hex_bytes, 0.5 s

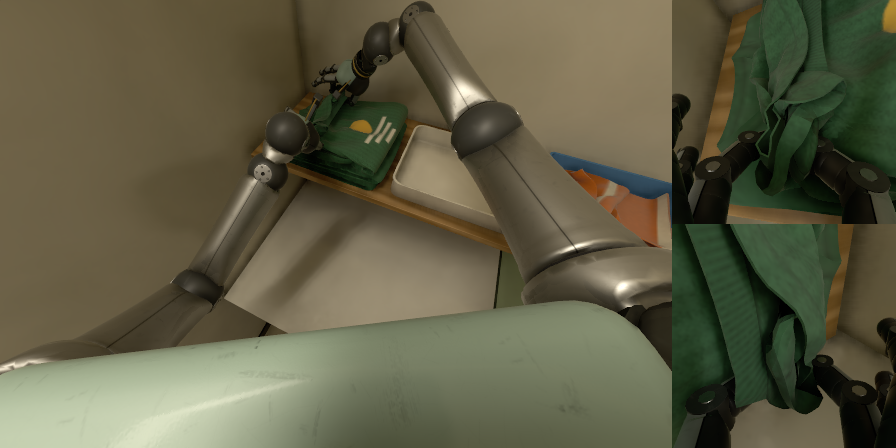R 7 422 717, -39 79 47, -74 -57 35, 1, tips 0 -9 145, 23 77 145, 0 10 146, -23 82 144. L -79 426 541, 4 62 78, 81 44 -39, 3, tips 0 13 145, 23 -78 145, 0 -8 147, -23 -78 145. Base. Head -6 59. Camera 1652, 0 86 52, 100 0 0

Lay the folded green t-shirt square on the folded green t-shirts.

8018458067C380681AC8680058692B800920757800AF99DD8008F17578047BE80282280C81CCA9800A3B9168006C47388004F09E08006E1743800800800800800
